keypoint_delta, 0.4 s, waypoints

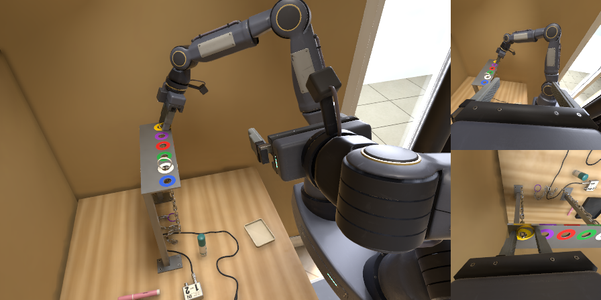R -216 540 819, -39 91 -16, 37 -1 -93, 38. L 92 264 380, -14 33 94, 98 -12 19, 110. Base. Camera 1645, -2 63 78, 100 4 0

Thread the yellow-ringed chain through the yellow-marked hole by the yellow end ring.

R500500500514499465486499535 L500500500500500500500500500
